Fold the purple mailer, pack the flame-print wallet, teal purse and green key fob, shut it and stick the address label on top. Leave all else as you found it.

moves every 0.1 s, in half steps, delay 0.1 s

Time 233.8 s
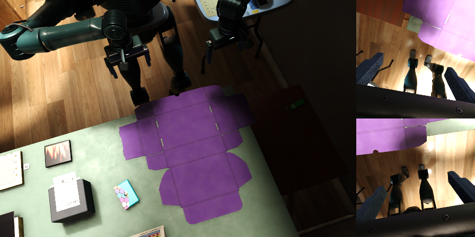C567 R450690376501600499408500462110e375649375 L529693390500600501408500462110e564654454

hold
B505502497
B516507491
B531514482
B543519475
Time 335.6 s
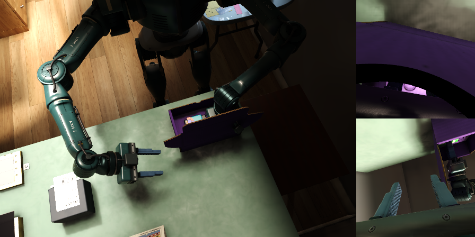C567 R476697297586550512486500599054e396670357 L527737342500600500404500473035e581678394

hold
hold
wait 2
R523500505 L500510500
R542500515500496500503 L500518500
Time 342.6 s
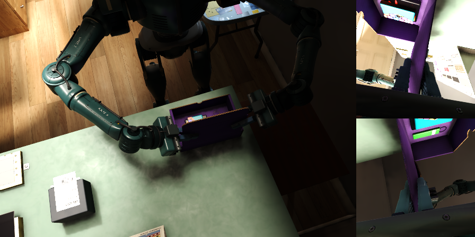C567 R504697320583550524472500596009e400668355 L530699328416550479525500403014e599681411

R502500502500500500500
hold
hold
L510500513498498500533
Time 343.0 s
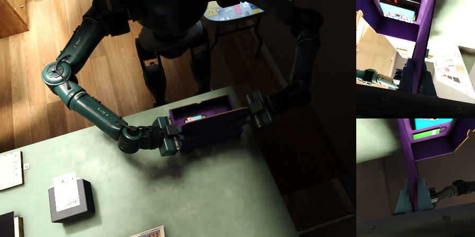C567 R503697320583550525471500596009e400668355 L529699327416550479524500403009e598681410

L526500527498498500538
L547500534
L561500534500500500531
L568496529500500498500
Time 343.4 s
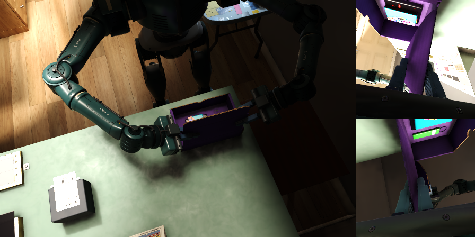C567 R504697321583550525471500596009e401668355 L536699333416550478525500403034e602681415

L566486524497500494500
L544460516488498487500
L519434510479498479500
L507422505476498473500
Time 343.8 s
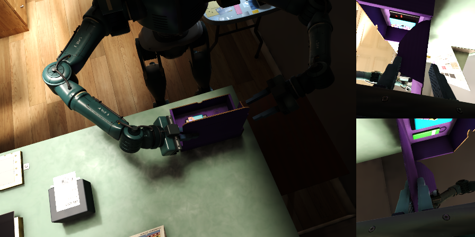C567 R504697320583550525472500596009e401668355 L547693337420554474526492404050e607679422

L502422502476496471500e506446511
L489426493476494473500
L473430481476494473500
L453442464477494475500
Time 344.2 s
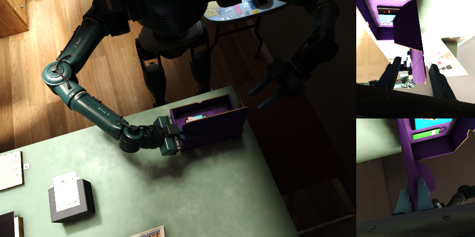C567 R504697320583550524472500596009e401668355 L546677337433563462525470408050e608669424

L437448452477492475500
L426454445477490477500
L424454443477490477500
L426458443479490477500
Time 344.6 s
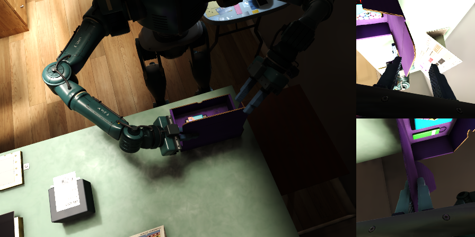C567 R504697320583550524472500596009e401668355 L532666326448567447522451416050e601659415

L424464443479490479500
L425496447484492484500
L430528459489494489500e451484462
L446540485493496495500
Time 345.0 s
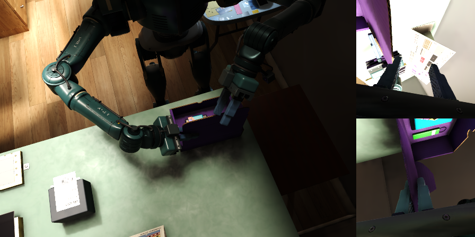C567 R504697321583550524472500596009e401668355 L516662315460566436519437424050e588650404

R502500498502500502500 L462536515
R503500492513500504500 L478536533
R506502481523500507500 L484548534
R509502475531502508500 L490562519
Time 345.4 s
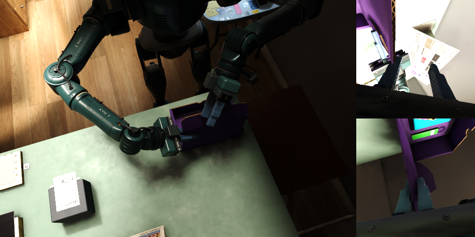C567 R504697320582550528471495596009e402668355 L510668318462564433519435427049e585649402

R509502475531502508500 L496564503
R506502485521502507500 L498546498
hold
hold
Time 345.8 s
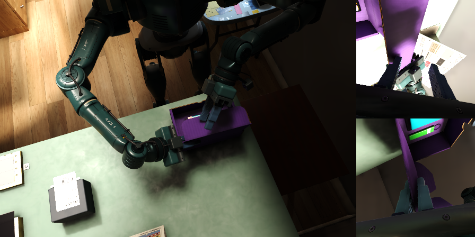C567 R505697315580549536471479593009e411669352 L509677319463564433519435427049e587653402

hold
R482498502506502501533
R460496505506502501538
R440496502
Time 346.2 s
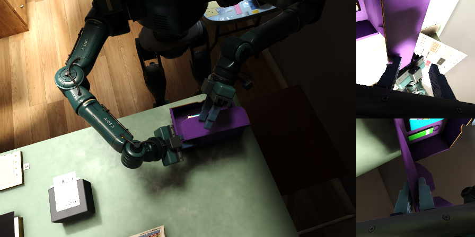C567 R503697316580548536472477593017e410669352 L509677319462564434519435426050e587653402

R433498497502500502479
R432502487498500502500
R435510478492500501500
R449524468482498502500
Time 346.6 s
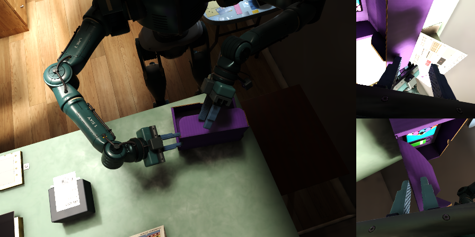C567 R489697315580549535473478594015e401669355 L508677320462564434519435426050e587653402

R472538459472498502500e500498500
R490558457468500502500e504510497
R499574460474502503500e509524495
R510590470484502502500e519536493
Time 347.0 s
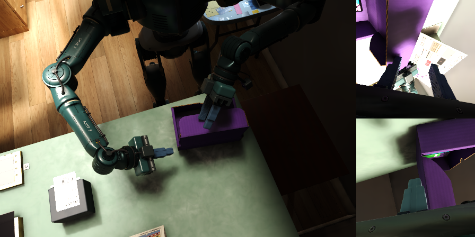C567 R483706306579556525472496596000e399671356 L508677320462564434519435426050e587653402

R528590482494502501500
R559570500500500500500
R583542517500496500500 L504506499
R591524533500492500500
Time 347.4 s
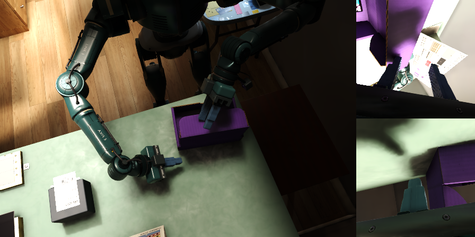C567 R492722304579557523472500596000e406679353 L508677319462564434519435426050e587653402

R580516542500490500500 L503508504
R545508549500490500500 L499512520
R511502551500490500500 L493516539
R494498533 L490522550
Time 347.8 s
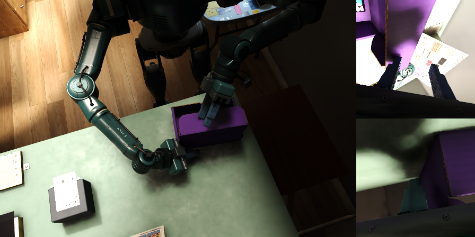C567 R506726313577557528466500594000e414681352 L508678322462564434519435426050e588653403

R497498510500498500500 L488528550
R500500500500498500500 L490532548e514500512
L488538546
L488540544
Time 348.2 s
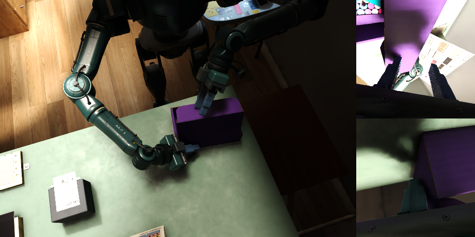C567 R505725316576557530463500593000e411680352 L505683333462564434519435426050e591653406

L489544542
L493548537
L492548533
L494532519
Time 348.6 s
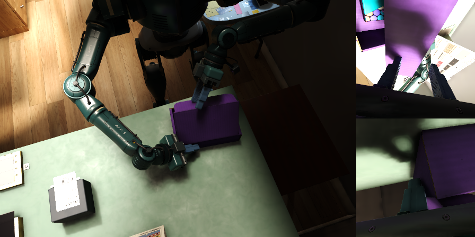C567 R505725316576557530463500593000e411680352 L503691342462565434519435426050e593655407

L499516506
hold
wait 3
R502502500
hold
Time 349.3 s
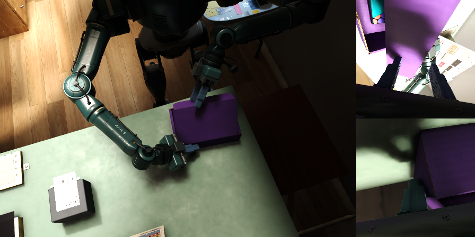C567 R505725316576557530463500593000e411680352 L502693344462565434519436426050e593657407

hold
R500502500
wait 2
L501524504500502500500
L499540510500504500500
L498550514500504500500
L500550512e504522499
